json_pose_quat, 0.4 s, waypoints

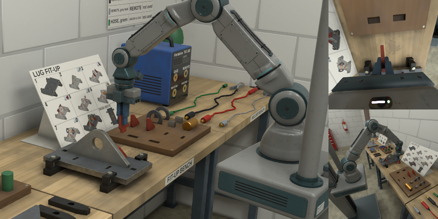R 606 119 939, -1 0 -100, -99 -15 1, 9. Base. Camera -546 1505 1524, 55 -78 -29, -80 -59 6
{"arm": {"position": [0.606, 0.119, 0.939], "rotation": [0.002, 0.759, -0.651, -0.002], "gripper": 0.009}, "base": [0.000, 0.000, 0.000]}

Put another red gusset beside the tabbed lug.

{"arm": {"position": [0.622, 0.246, 0.932], "rotation": [0.000, 0.759, -0.651, -0.002], "gripper": 0.000}}
